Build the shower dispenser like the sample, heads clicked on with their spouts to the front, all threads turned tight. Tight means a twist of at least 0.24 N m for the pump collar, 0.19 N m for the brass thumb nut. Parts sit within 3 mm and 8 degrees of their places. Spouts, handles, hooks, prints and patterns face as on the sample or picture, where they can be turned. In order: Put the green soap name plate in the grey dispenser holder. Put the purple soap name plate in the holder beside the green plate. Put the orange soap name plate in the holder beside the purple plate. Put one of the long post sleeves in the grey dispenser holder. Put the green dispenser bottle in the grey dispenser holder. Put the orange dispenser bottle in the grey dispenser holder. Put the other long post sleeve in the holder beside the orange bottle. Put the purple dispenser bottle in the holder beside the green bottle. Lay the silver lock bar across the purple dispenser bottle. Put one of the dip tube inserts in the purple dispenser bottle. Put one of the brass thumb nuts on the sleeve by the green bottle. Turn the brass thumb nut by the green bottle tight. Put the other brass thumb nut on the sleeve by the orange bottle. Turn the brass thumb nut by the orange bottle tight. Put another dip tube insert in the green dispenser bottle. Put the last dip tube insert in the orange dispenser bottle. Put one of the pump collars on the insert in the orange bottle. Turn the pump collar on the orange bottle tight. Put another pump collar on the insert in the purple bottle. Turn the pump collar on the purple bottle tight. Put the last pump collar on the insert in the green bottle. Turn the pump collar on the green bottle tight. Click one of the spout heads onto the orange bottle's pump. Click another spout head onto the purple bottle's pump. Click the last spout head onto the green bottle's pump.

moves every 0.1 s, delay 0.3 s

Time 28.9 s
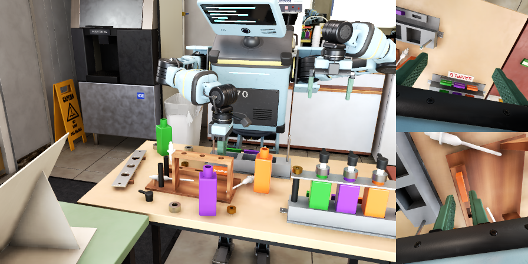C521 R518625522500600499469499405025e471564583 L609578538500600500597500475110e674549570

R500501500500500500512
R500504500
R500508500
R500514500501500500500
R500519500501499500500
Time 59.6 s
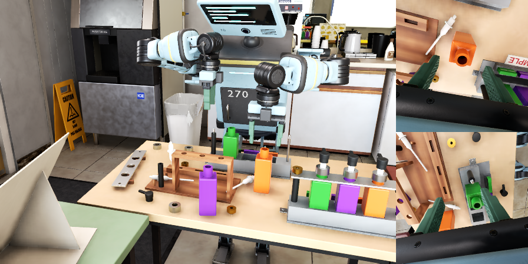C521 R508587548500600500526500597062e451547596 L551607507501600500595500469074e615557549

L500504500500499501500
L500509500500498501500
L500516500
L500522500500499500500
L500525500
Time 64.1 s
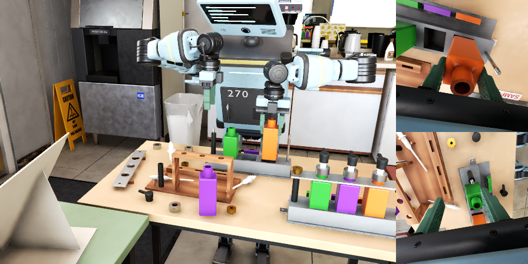C521 R508587548500600500526500597062e451547596 L562611539500600501596500473050e639556551

L500507499
L500506500
hold
hold
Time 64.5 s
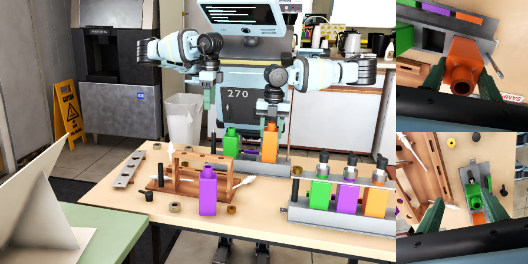C521 R508587548500600500526500597062e451547596 L563614539499600500596501473050e639558551

hold
L500504500
L500509500
L500513500
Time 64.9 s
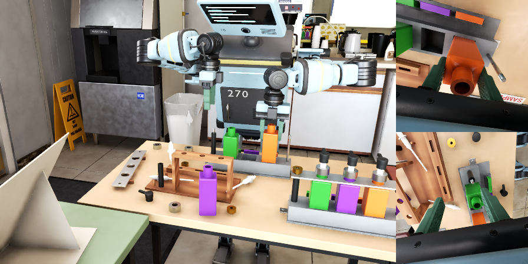C521 R508587548500600500526500597062e451547596 L563615539499600500596501473050e639558551

L500514500
L500512500
L500508500
hold
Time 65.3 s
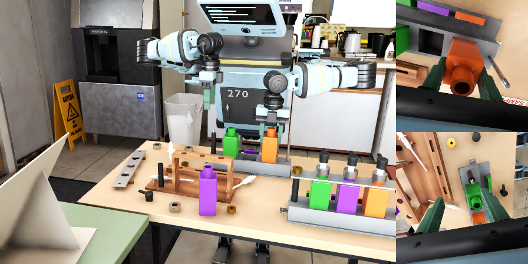C521 R508587548500600500526500597062e451547596 L562620539499600500596501473050e639561550

hold
hold
L500502500500500500512
hold
hold
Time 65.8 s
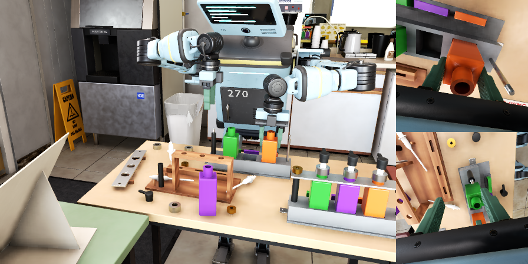C521 R508587548500600500526500597062e451547596 L562622539499600500596501473050e639562550

hold
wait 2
L500495500
L500489500
L500481500
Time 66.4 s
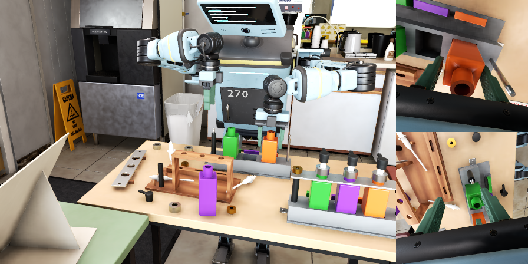C521 R508587548500600500526500597062e451547596 L562622539499600500596501473062e639562550

L500474500
L500470500
Re500500500 L500469500e499482503
L500472500
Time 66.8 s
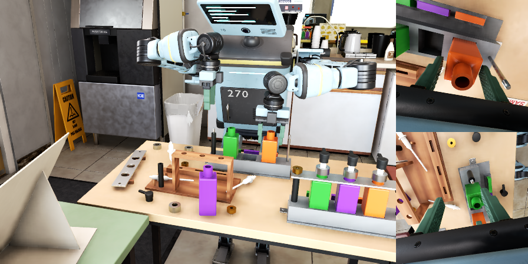C521 R508587548500600500526500597062e451547596 L562616539499600500596501473062e639558550

L500476500
L500483500
L500490500
L500496500
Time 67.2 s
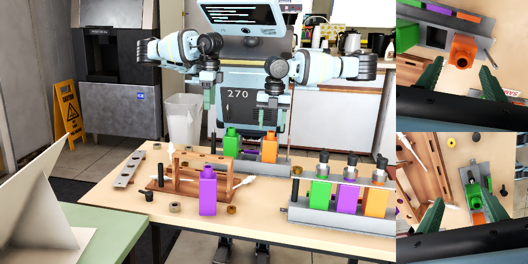C521 R508587548500600500526500597062e451547596 L563604539499600500596500473062e639552552

L500499500
hold
hold
B502502502
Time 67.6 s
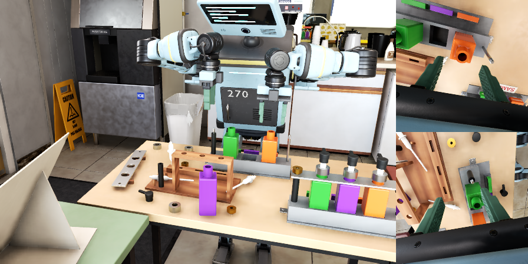C521 R508587548500600500526500597062e451547596 L563600539500600500596500473062e639551552

B506507506
B513515512
B520523518
B525529523
B527532525
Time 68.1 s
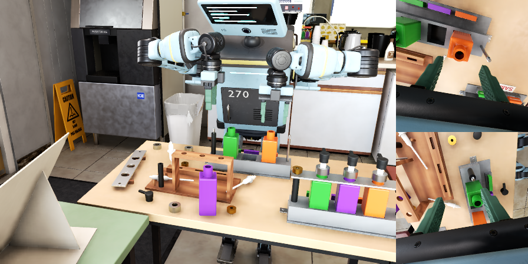C521 R512587544500600499524501597062e454547591 L566600537500600500597500475062e643551550

B527532526
B526530525
B523527522
B518521517
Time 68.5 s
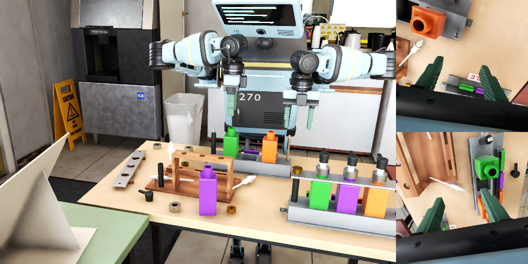C521 R532587526500600500517500599062e470547570 L587600523500600500598500482062e662551542

B512514511
B505506505
hold
hold
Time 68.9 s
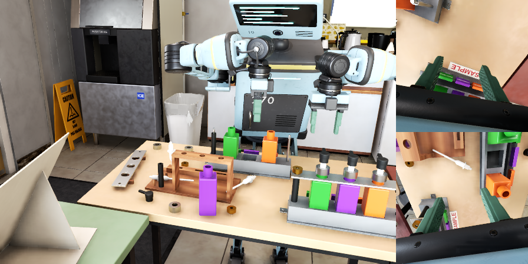C521 R547587514499600500512500599062e482547554 L602600513499600500599501488062e675551537

hold
hold
hold
hold
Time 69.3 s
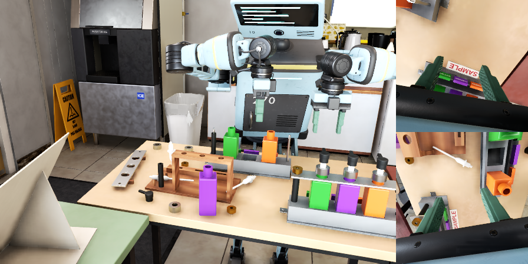C521 R546587515500600500512500599062e482547554 L601600514500600500599500488062e675551537

hold
R499495500500500500480 L504498499
R496491500500499499500 L509495497
R485492499500499497500 L516490495
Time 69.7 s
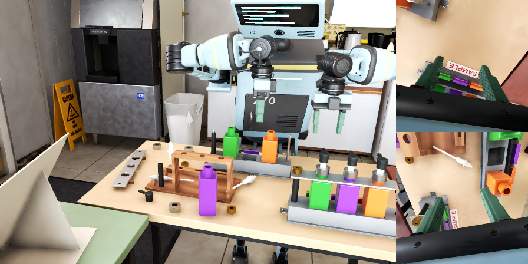C521 R547587514500600500512500599062e483547554 L602600514500600500599500488062e676551537

R471497498500499496500 L523486492
R459503497500498496500 L528483490
R453508497500498495500e465513521 L529482490500500499500
R450512496500498495500e465513524 L526485492
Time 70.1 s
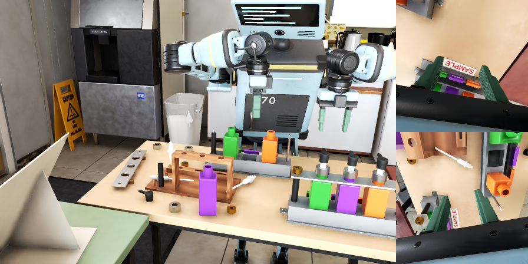C521 R540584514503600500510500599042e477548557 L608596512499600500599501488062e680550540

R450514496500498495500e468513525 L520488494
R450515497500498495500 L513492495
R450515497500498496500 L508495497
R450516496500498496500
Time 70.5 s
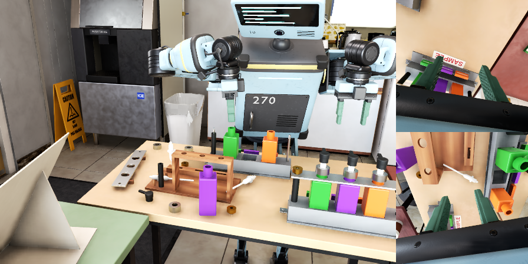C521 R519589513511599500507499600042e463554567 L619590508500600500599500488062e687549543

R451517496499498495500 L501499500
R451517496499498495500
R451518497500498496500e487509518
R452519497500498496500e489507517
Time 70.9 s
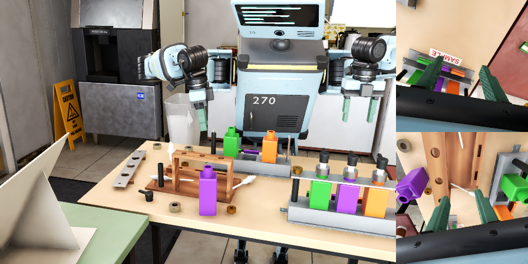C521 R498596511518598500504499600042e453561577 L621588507500600500599500488062e688549544

R454520496499498496500e492508512
R457522496499498496500e494510510
R462521497499498496500
R471521499500498497500
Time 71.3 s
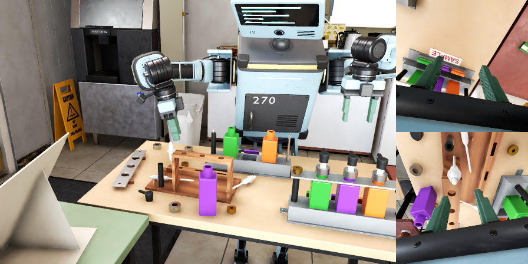C521 R477604510525597500501500600042e448565584 L621588507500600500599500488062e688549544

R480519499500499497500
R491515499
R498510499
hold
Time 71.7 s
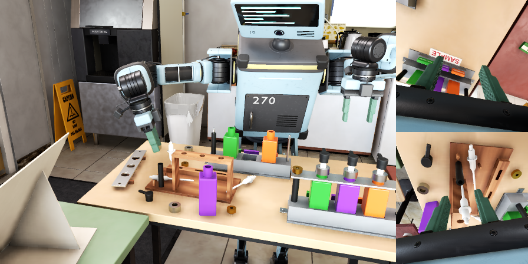C521 R464613509531595501498500600042e447569585 L621588507500600500599500488062e688549544

R500501500
R500500500
hold
R501501500
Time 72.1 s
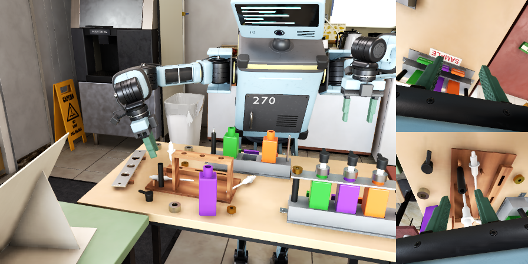C521 R463615509531595500498500600042e447570585 L621588507500600500599500488062e688548544

R502505500
R503511500
R506519500
R508525500
R508525500499499500500
R507520500
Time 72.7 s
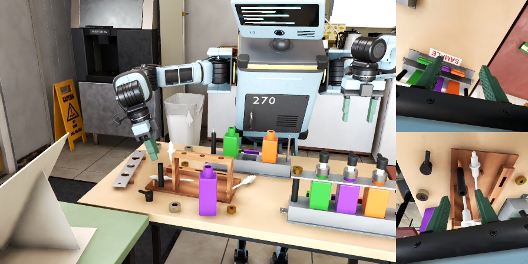C521 R465620509531595500498500600042e447571585 L621588507500600500599500488062e688549544

R505514500500500500500
R503509500
R501505500
hold
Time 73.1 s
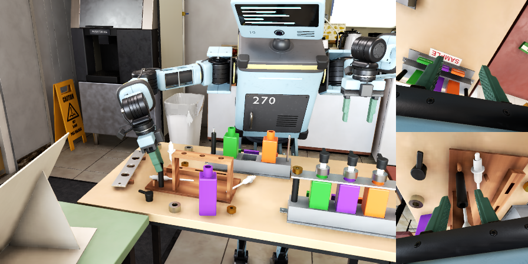C521 R468629508531595500497501600042e447575585 L621588507500600500599500488062e688549544

R500500500
hold
R500500500500500500460
R500500500500500500460e500496500
R500500500500500500460
R500499500500500500472
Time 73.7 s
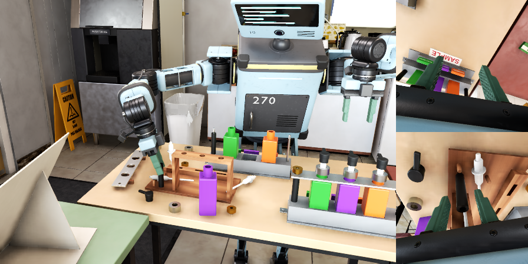C521 R468630508531595500497501600042e447575585 L621588507500600500599500488062e688549544

hold
hold
hold
hold
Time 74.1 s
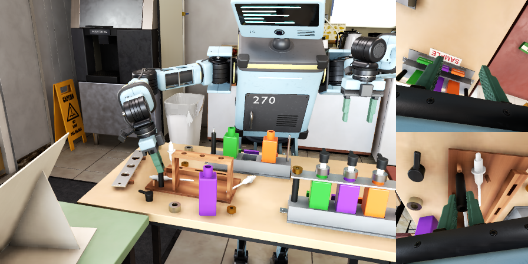C521 R468630508531595500497501600017e447574585 L621588507500600500599500488062e688548544

R500495500
R500488500
R500479500
R500471500
R500460499
R500453500
R500449500e502480498
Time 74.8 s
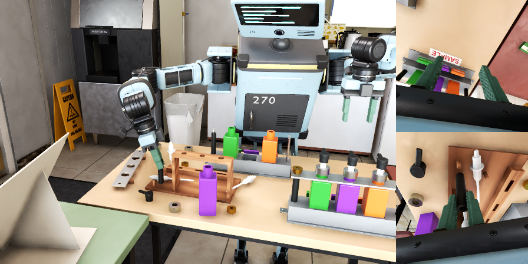C521 R468624509531595500498501600017e447572585 L621588507500600500599500488062e688548544

R500448500
R500447500
R501447500
R501447500
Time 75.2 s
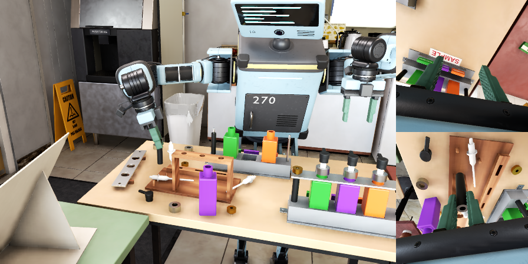C521 R468603509531595500498501600017e448564584 L621588507500600500599500488062e688549544

R501449500e511476490
R504455501e510477493
R511464503e508479496
R524479506e502487503
